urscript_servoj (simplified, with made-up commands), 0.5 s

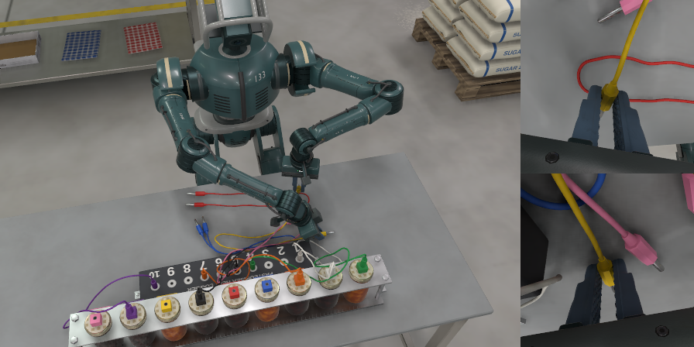R joints 90 -5 -108 54 121 -51 139, 530 159 835, 1 50 -87, -100 1 0, 14. L joints 101 41 -101 119 95 -82 58, 382 131 890, 0 0 -100, -33 -94 0, 14. Torso joints 319. Base. Camera 1271 -176 2050, -64 13 -76, 21 98 -1
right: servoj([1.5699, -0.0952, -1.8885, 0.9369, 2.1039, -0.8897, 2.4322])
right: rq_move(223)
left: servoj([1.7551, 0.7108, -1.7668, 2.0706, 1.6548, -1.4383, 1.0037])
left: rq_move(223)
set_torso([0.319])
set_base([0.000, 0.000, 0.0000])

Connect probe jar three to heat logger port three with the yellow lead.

right: servoj([1.6664, -0.0545, -1.9055, 1.0121, 2.1427, -0.9450, 2.4265])
right: rq_move(255)
left: servoj([1.7771, 0.7048, -1.7406, 2.0807, 1.5927, -1.4001, 1.0331])
left: rq_move(255)
set_base([0.000, 0.000, 0.0002])
